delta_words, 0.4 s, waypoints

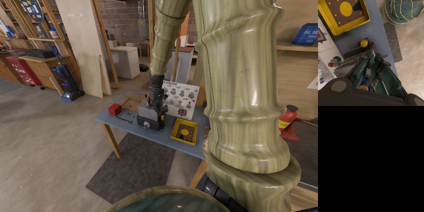R -14 464 570, 0 100 0, -87 0 -50, 12. Base. Head -32 38. Camera 682, 0 62 79, 100 0 0

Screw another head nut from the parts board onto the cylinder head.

R left 1 cw 3 open 10 B500500500 E501500
